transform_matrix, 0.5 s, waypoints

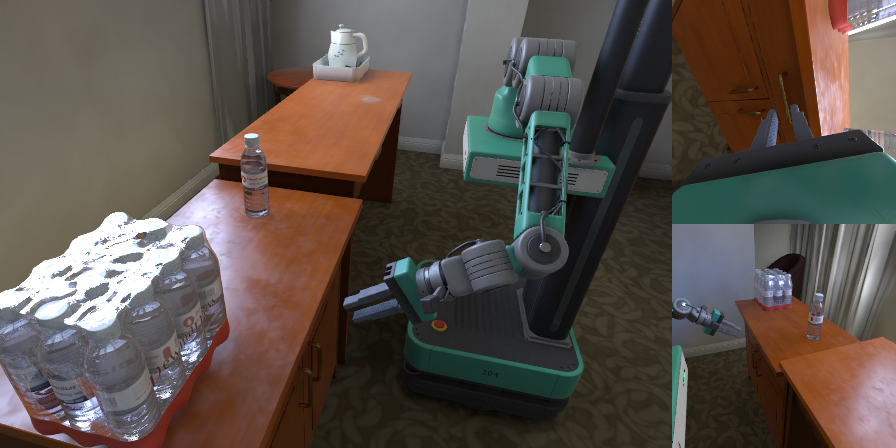R 364 567 666, 83 0 -56, 56 0 83, 24. Camera 267 1168 1228, 19 -83 -52, -97 -24 3
matrix: -0.004 0.560 0.829 0.364 1.000 0.002 0.003 0.567 0.000 0.829 -0.560 0.666; gripper: 0.024

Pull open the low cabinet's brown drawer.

matrix: -0.003 0.560 0.828 0.439 1.000 0.002 0.003 0.562 0.000 0.828 -0.560 0.616
